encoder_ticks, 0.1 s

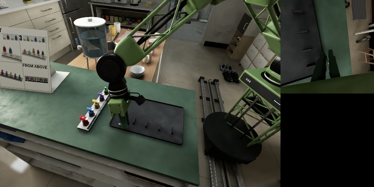R joints -4 53 76 25 58 10, 1003 145 44, -9 35 -93, 38 88 29, 10. Torso joints 618. Base. Camera 1033 429 497, -19 -70 -69, -97 23 4
2007,2654,2912,2332,2704,2165,10,618,0,0,2048

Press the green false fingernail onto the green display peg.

2013,2647,2915,2276,2670,1982,0,618,0,0,2048
